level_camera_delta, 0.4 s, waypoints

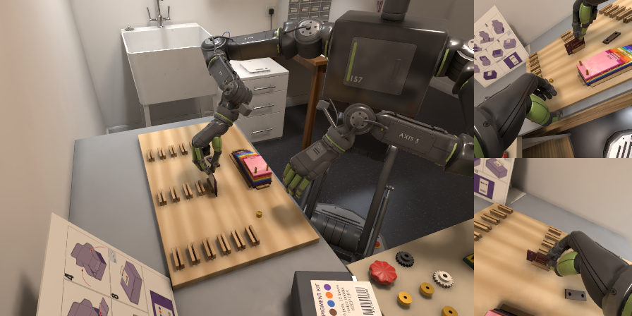R -76 543 693, 7 95 -31, -94 -4 -35, 0, tips 15 40 124, 23 54 125, 7 54 125, -10 40 61, -21 40 55. L 162 529 615, -6 99 13, 91 0 41, 35, tips 15 -22 125, 21 -71 125, 4 -72 126, -12 -73 122, -27 -75 109. Base. Camera 618, 0 59 81, 100 0 0

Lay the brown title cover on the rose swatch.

R501460500501500498500t502514495i498494498m499493497r500501497l500500498 L500500500500500500501t500500500i500500500m500500500r500500500l500500500 B500500500
